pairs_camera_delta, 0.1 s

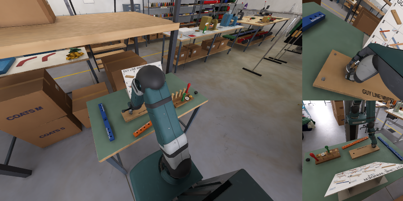R -181 97 879, -16 72 68, -31 -69 65, 13, tips 10 26 125, 18 65 124, 7 44 70. Base. Head -25 47. Camera 753, 0 -69 -73

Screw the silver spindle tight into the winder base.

position x=+0 y=+0 z=-1 rotation rx=-0.2 ry=+0.1 rz=+0.0 grip=-13 thumb thumb_x=+6 thumb_y=+6 thumb_z=-3 index index_x=-2 index_y=-4 index_z=-1 middle middle_x=+0 middle_y=+0 middle_z=+0 | base forward=+0 left=+0 turn_left=+0.0 | head pan=+0.1 tilt=+0.0
